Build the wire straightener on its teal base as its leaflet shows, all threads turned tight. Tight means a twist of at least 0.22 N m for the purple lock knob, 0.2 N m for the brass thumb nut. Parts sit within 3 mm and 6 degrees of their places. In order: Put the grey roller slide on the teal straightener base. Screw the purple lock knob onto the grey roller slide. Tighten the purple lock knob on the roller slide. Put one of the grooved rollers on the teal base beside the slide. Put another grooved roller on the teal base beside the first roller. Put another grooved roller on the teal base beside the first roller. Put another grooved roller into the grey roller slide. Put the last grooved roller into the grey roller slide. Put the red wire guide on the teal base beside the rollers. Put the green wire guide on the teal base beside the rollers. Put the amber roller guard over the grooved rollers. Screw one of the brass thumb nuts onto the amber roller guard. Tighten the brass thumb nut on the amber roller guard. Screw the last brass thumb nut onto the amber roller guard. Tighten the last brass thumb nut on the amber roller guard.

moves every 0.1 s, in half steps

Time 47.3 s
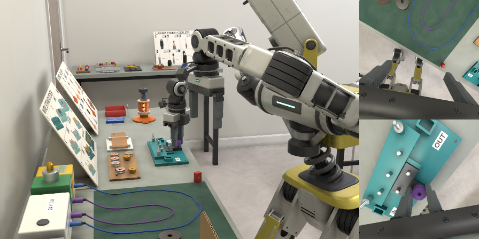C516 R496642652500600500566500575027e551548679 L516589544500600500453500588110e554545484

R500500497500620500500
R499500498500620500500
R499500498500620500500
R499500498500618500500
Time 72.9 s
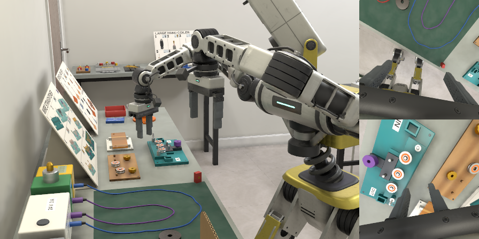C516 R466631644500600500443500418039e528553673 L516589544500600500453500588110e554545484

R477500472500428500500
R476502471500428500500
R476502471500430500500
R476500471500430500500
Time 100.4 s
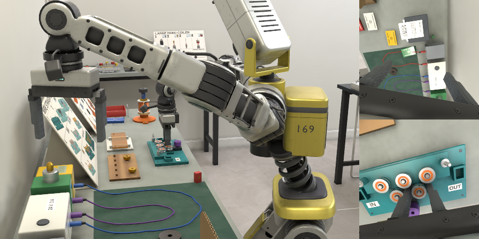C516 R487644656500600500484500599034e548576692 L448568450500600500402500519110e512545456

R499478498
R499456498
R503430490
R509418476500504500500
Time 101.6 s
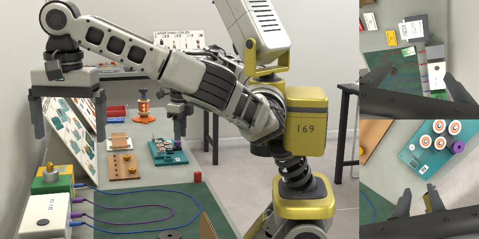C516 R500625617500600501545499589034e530564682 L448568450500600500402500519110e512545456

R536500397497552500500e425470436
R536502397497554500500e425470421
R535506399500558500500
R532514405500560500500
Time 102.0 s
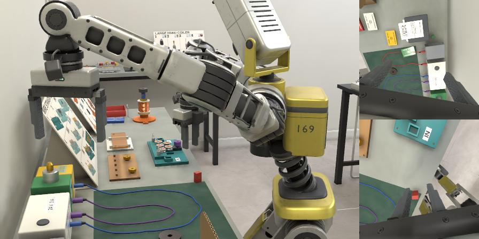C516 R508625596500600501576499565034e514557666 L448568450500600500402500519110e512545456

R525532422497540500500
R517548443497516500500
R509554468
R503546488
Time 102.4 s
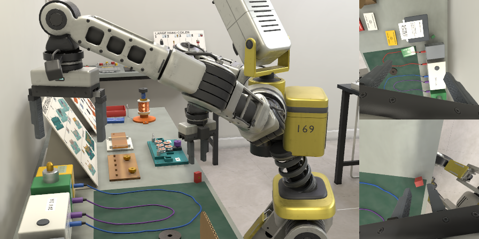C516 R513634583500600501586499550034e504559652 L448568450500600500402500519110e512545456

R500528500
hold
hold
hold
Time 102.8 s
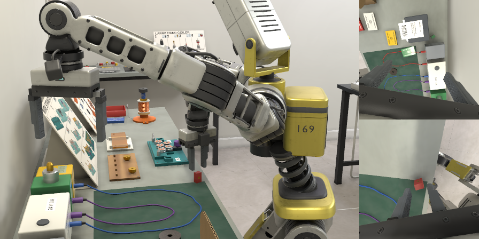C516 R513638583500600500586500550034e503562651 L448568450500600500402500519110e512545456

R500510500500492500500
R500524500500486500500
R500532500500490500500
R500534500
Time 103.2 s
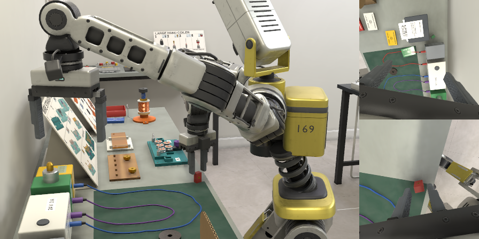C516 R513641583500600500583500555034e502564651 L448568450500600500402500519110e512545456

R500522500
hold
hold
R500500500500500500466
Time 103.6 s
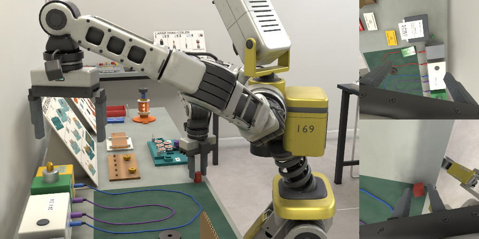C516 R513645583500600500583500556034e502566650 L448568450500600500402500519110e512545456

hold
hold
hold
R500496500
R500478500e505480504
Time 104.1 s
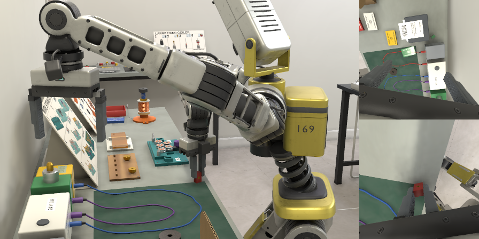C516 R513645583500600500583500556019e502566650 L448568450500600500402500519110e512545456

R498454501e512466509
R500428503e519456516
R497410510e528450524
R487414537500502500500
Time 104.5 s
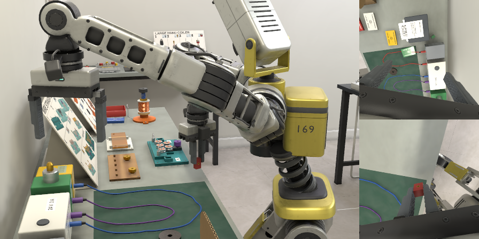C516 R512630584500600500583500556019e506557654 L448568450500600500402500519110e512545456

R479430565500506500500
R471456589500512500500
R465478598502514499500
R464492603502516499500
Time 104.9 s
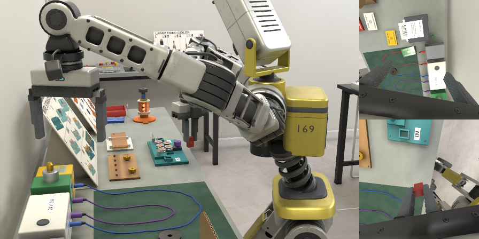C516 R506620601500600500587500550019e520556671 L448568450500600500402500519110e512545456

R463500605502514499500
R464502606501514502500e576526559
R464502606501514502500e572522547
R463500605501514502500e565522537
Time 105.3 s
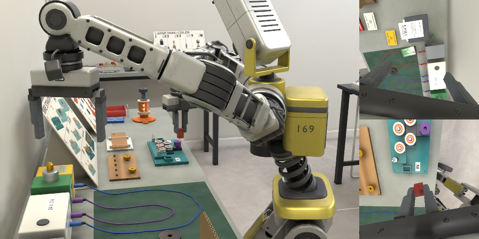C516 R498620623500600500592500540019e536562685 L448568450500600500402500519110e512545456

R463500605502514499500e557520530
R463500605502514499500
R463500605503514500500
R464502603503514500500
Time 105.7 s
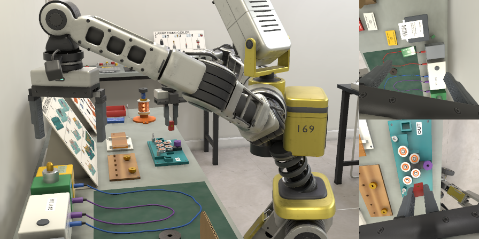C516 R491619642500600500595500532019e546566690 L448568450500600500402500519110e512545456

R464504603501514502500
R466508602500514500500
R467514597500516500500
R472524580503512500500
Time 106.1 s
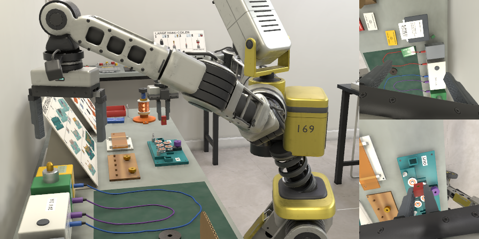C516 R483621667501600499598500520019e550569692 L448568450500600500402500519110e512545456

R478534561503506500500
R485548536e494506499
R492560516
R496556505
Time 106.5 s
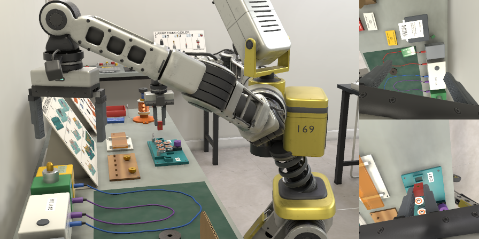C516 R479631675501600500598499517019e549571692 L448568450500600500402500519110e512545456

R500548500
R500528500
hold
hold
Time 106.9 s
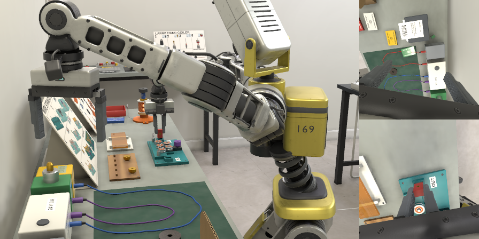C516 R479637676500600500598500517019e549573692 L448568450500600500402500519110e512545456

hold
R502502499
R500506497
R499510498
R500510500
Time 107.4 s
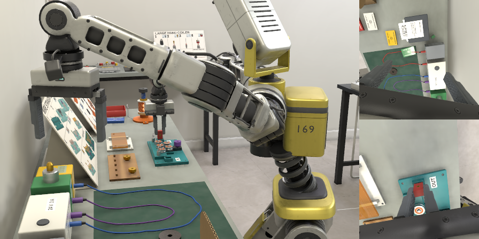C516 R479639675500600501598500517019e549574692 L448568450500600500402500519110e512545456

R500512500
R500512500
R500512500
R500510500
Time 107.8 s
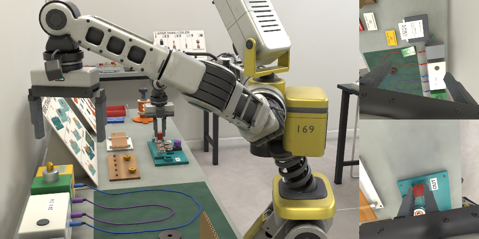C516 R479641675500600500598500517019e549574692 L448568450500600500402500519110e512545456

R500508500
hold
hold
R500502500500500500510
R500502500500500500508
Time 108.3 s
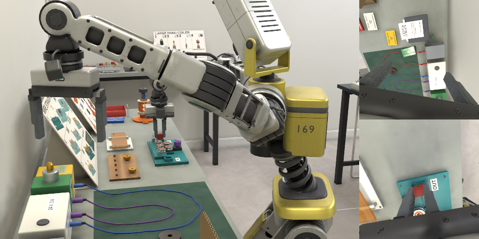C516 R479642676500600501598500517029e548575692 L448568450500600500402500519110e512545456

hold
hold
R500490500 L495510496500504500460
R500474500 L487528492500512500460
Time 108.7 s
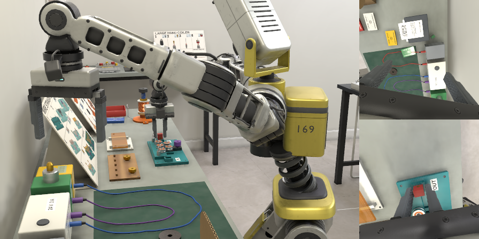C516 R479641676500600500598500517027e548575692 L447569450500600500402500520105e512545456

R500450500 L477552485500524500460
R500428500 L466574478500534500460
R497414502 L460588472500540500460
R490410507e494470495 L457594472500542500487
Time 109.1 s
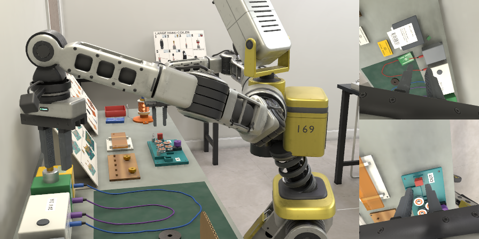C516 R479630676500600501598500517027e550571692 L442580446500600500408500538026e508551455

R484416512500486500500e487470492 L457596472500544500500
R477430517500460500500e480474490 L459596471500546500500
R473442520500442500500 L461594474500544503500e466548508
R468446524500436500500 L463592477500540503500e466550511
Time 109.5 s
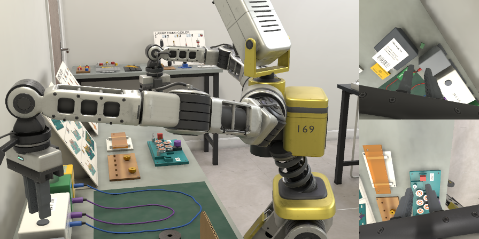C516 R475612679500600500591500541027e546566690 L432604439500600500428500569023e501559457

R466450528500436500500 L471590481500528500500
R466456528502440499500 L479588488500514500500
R469464523502448499500 L487578492
R477470517500462500500 L495560496
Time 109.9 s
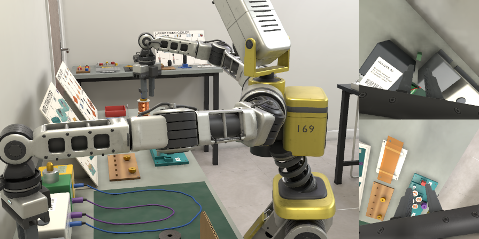C516 R467602684500600500566500576027e538562686 L428622436501600500437500578023e496568459

R488482511500476500500 L500538500
L500516500
hold
hold
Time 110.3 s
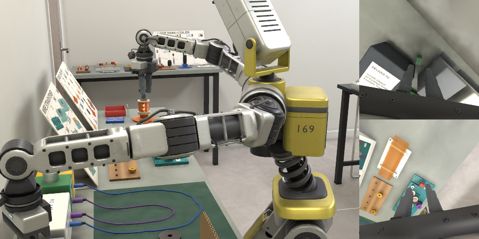C516 R466600686500600500557500582027e536561685 L427627436500600500437500578023e496570459

R500500500
L500508500
L500522500500498500500
L502536499500496500500
L502546499500494500500
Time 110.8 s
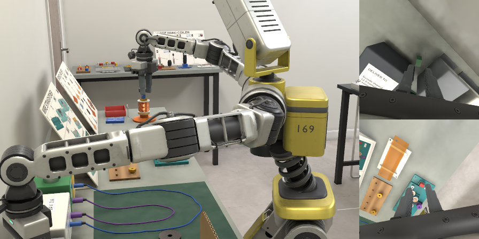C516 R466600686500600500557500582027e536561685 L427631436500600500436500577023e496572459

L500550500
L498548501
L498542501
L500536500
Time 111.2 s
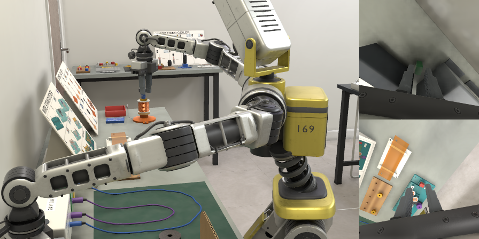C516 R466600686500600500557500582027e536561685 L427641436500600500435500576023e495576459

L502524499
L500510500
L500502500
hold
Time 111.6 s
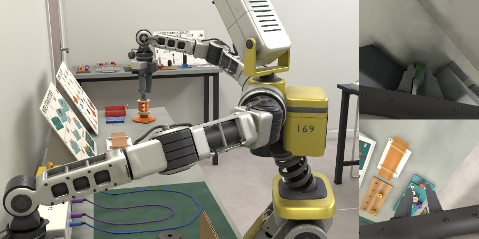C516 R466600686500600500557500582027e536561685 L427645436500600500435500576023e495578459

L500500500500500500477
hold
hold
hold
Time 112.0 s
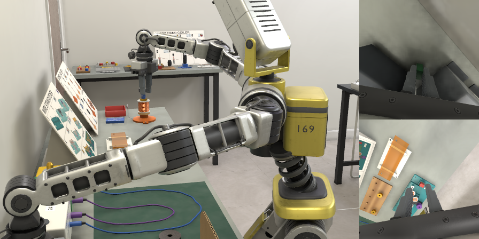C516 R466600686500600500557500582027e536561685 L427645436500600500435500576013e495578459

L500488500
L500468500
L503440500
L503414500
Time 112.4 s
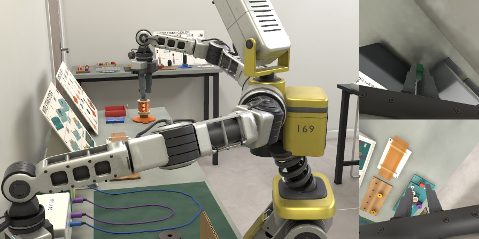C516 R466600686500600500557500582027e536561685 L428636436500600500435500576013e496575458

L504400509
L508398521
L516410545
L525430571500504500500e537464475
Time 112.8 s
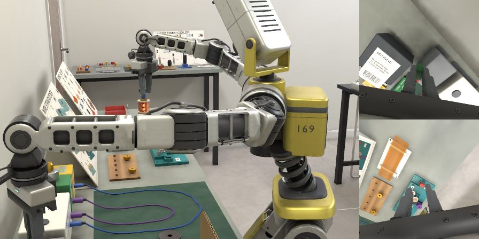C516 R466600686500600500557500582027e536561685 L430615443500600500435500576013e500566456

L531452589500508500500e538476474
L534472599502510499500e530488480
L534486604502510499500e524494485
L536494605502510499500
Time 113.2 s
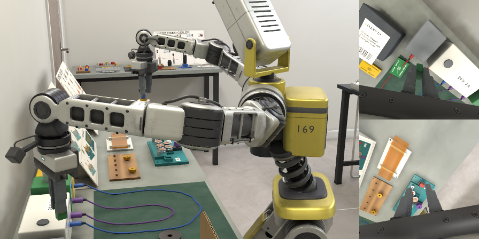C516 R466600686500600500557500582027e536561685 L437610464499600499440500580013e507563451

L534498607502510499500
L534502607502510499500
L534502607502510499500
L535502608502508499500e486484515
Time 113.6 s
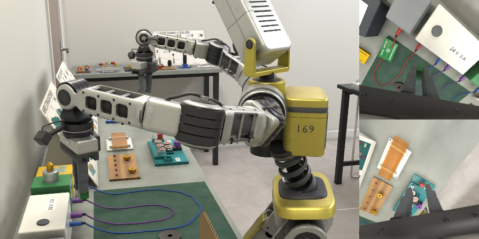C516 R466600686500600500557500582027e536561685 L444609486500600500446500584013e507562451

L535502608502508499500e481478521
L534502607502508499500
L534500607502510499500
L536500605502510499500
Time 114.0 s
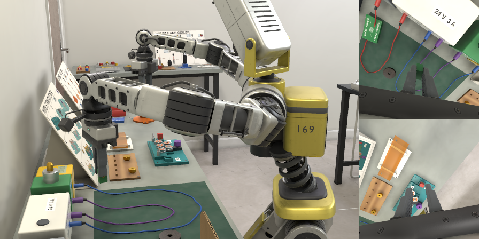C516 R466600686500600500557500582027e536561685 L451610509500600499452500588013e502557457

L536500605500508500500e468470544
L534500604500508500500
L533500605502510499500
L534502607502510499500
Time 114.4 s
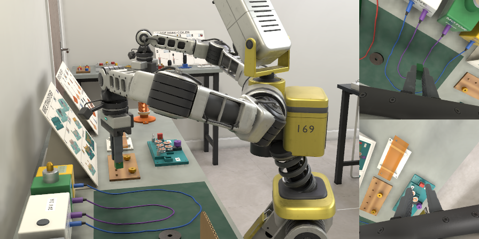C516 R466600686500600500557500582027e536561685 L458610532500600499458501591013e495552467

L536500605502508499500e465474571
L536500605503508500500e469474575
L534498604501508502500e471478579
L534500604500510500500e473482585
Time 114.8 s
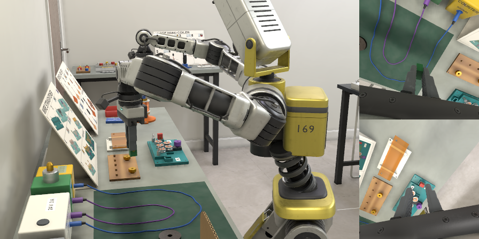C516 R466600685500600500557500582027e536561685 L466610554500600499463501593013e487546484

L534500604502510499500e476486589
L533500605502508499500e483490592
L533500605501508502500e488492596
L536500605501510502500e492496598
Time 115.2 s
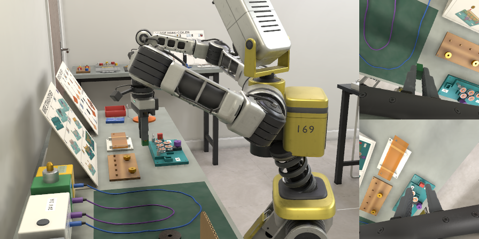C516 R466600686500600500557500582027e536561685 L473610577500600499470500595013e483544504

L534500604500510500500e498500598
L534500604502508499500e505504598
L534500604502508499500e512506598
L534500604501508502500
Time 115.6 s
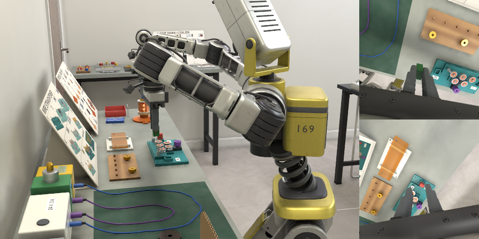C516 R466600686500600500557500582027e536561685 L480610599501600499476501597013e484544525

L533508602501510502500
L532518598503510500500
L526528583502510499500
L519540563
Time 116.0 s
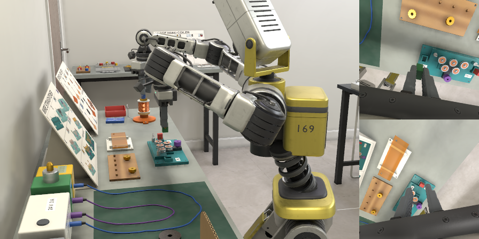C516 R466600686500600500557500582027e536561685 L486613617501600500482500598013e489550545

L511552542501502502500
L505560524
L503564510
L500568503
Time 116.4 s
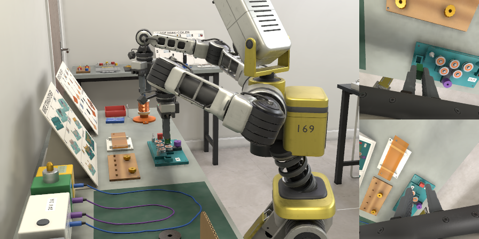C516 R466600686500600500557500582027e536561685 L487627623500600500483500599013e490557552

L500564500
L500556500e499522508
L502538499
L500516500
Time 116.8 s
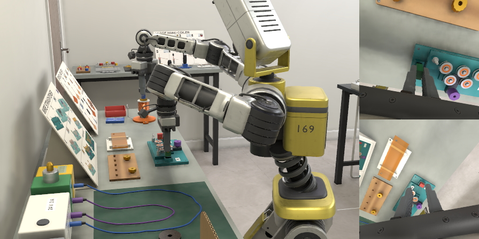C516 R466600686500600500557500582027e536561685 L488637623500600500483500599013e489562554

hold
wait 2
L502502499
L503506500
L503510500
